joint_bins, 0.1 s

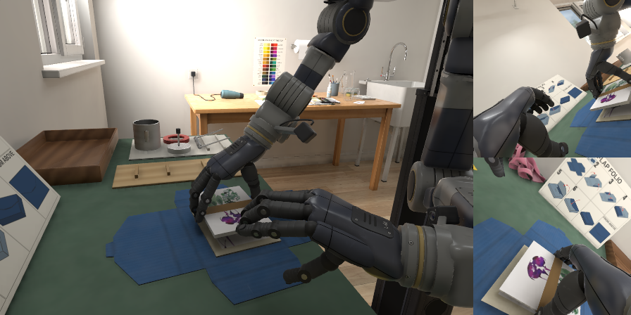R joints -5 32 -63 96 -4 -89 54, 410 94 35, 3 -2 -100, 97 24 2, 96, tips 15 -14 122, 21 106 124, 4 103 125, -13 104 121, -28 100 105. L joints 49 -8 12 103 89 -92 -86, 381 289 93, 66 -40 -64, -55 34 -77, 70, tips 15 -4 124, 21 -89 125, 4 -89 125, -13 -90 122, -28 -92 108. Torso joints 568. Base. Camera 476 591 317, -15 -93 -33, -99 15 2

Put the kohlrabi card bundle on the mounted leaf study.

129 126 127 126 126 131 129 234 128 128 128 128 128 128 128 128 128 128 128 128 128 128 128 128 128 128 128 128 128 128 187 128 128 128 128 128 128 128 128 128 128 128 128 128 128 128 128 128 128 128
